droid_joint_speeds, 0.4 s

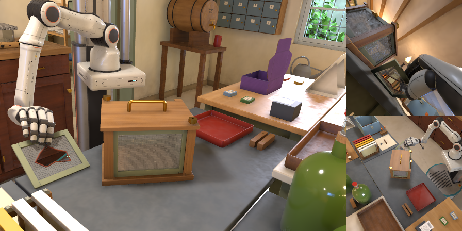R joints 60 67 98 76 114 138, 590 -375 791, 90 -6 -44, 44 31 84, 1, tips 23 62 170, 29 83 175, 6 85 176, -18 87 173, -40 91 155. Torso joints 496. Base. Camera 1534 -450 1282, -79 48 -38, 49 87 8

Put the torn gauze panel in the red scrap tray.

[-0.01, -0.08, 0.04, 0.02, -0.02, 0.04, 1.00, 0.001, 0.009, -0.001, 0.000, -0.012, -0.003, 0.001, -0.011, -0.003, 0.000, -0.007, 0.000, 0.000, -0.009, 0.000, 0.000, 0.000, 0.000, 0.000]
